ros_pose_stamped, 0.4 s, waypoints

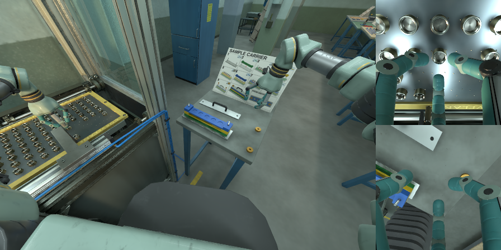R 640 -245 160, 6 12 -99, -48 -87 -14, 48, tips 0 -47 147, 21 12 147, -21 13 146. L 445 692 77, 0 -1 -100, 100 3 0, 32, tips 0 24 147, 20 -12 146, -21 -12 147. Base. Head 8 47. Camera 105 13 534, 67 9 -74, 14 -99 0
right_pose: {position: {x: 0.6405, y: -0.2453, z: 0.1603}, orientation: {x: -0.966, y: 0.248, z: -0.015, w: 0.068}}
right_gripper: {position: 0.0481}
right_thumb: {thumb_x: 0.0000, thumb_y: -0.0472, thumb_z: 0.1466}
right_index: {index_x: 0.0210, index_y: 0.0122, index_z: 0.1468}
right_middle: {middle_x: -0.0212, middle_y: 0.0126, middle_z: 0.1462}
left_pose: {position: {x: 0.4446, y: 0.6923, z: 0.0774}, orientation: {x: 0.697, y: 0.718, z: -0.002, w: 0.003}}
left_gripper: {position: 0.0318}
left_thumb: {thumb_x: 0.0000, thumb_y: 0.0238, thumb_z: 0.1468}
left_index: {index_x: 0.0203, index_y: -0.0118, index_z: 0.1460}
left_middle: {middle_x: -0.0213, middle_y: -0.0119, middle_z: 0.1470}
base: {forward: 0.0000, left: 0.0000, turn_left: 0.000}
head: {pan: 0.140, tilt: 0.821}

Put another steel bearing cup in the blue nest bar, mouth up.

right_pose: {position: {x: 0.6398, y: -0.2459, z: 0.1599}, orientation: {x: -0.966, y: 0.248, z: -0.016, w: 0.069}}
right_gripper: {position: 0.0484}
right_thumb: {thumb_x: 0.0000, thumb_y: -0.0474, thumb_z: 0.1469}
right_index: {index_x: 0.0213, index_y: 0.0126, index_z: 0.1460}
right_middle: {middle_x: -0.0211, middle_y: 0.0126, middle_z: 0.1463}
left_pose: {position: {x: 0.4465, y: 0.6926, z: 0.0554}, orientation: {x: 0.700, y: 0.714, z: -0.003, w: 0.003}}
left_gripper: {position: 0.0316}
left_thumb: {thumb_x: 0.0000, thumb_y: 0.0235, thumb_z: 0.1460}
left_index: {index_x: 0.0203, index_y: -0.0117, index_z: 0.1461}
left_middle: {middle_x: -0.0210, middle_y: -0.0115, middle_z: 0.1468}
base: {forward: 0.0007, left: 0.0000, turn_left: -0.001}
head: {pan: 0.138, tilt: 0.821}
